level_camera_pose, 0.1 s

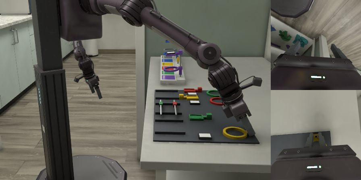R 366 462 920, 50 87 -3, -7 0 -100, 17. L -250 667 1845, 26 96 14, -48 0 88, 110. Base. Camera 1305, 0 33 94, 100 1 0
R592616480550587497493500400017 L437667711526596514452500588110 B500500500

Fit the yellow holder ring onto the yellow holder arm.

R591615480550587497493500400000
